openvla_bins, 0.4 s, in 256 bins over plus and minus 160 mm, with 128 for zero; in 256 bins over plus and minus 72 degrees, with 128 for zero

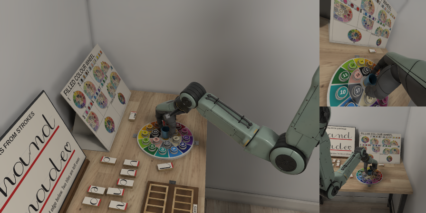R 24 93 1164, -1 81 59, -56 -50 67, 27, tips 19 24 149, 20 88 150, 8 53 89, -13 48 79. Base. Camera 815, 2 -81 -59

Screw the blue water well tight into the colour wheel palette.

128 128 128 129 91 101 60 128 128 128 128 128 128 128 128 128 128 128 128 128 128 128
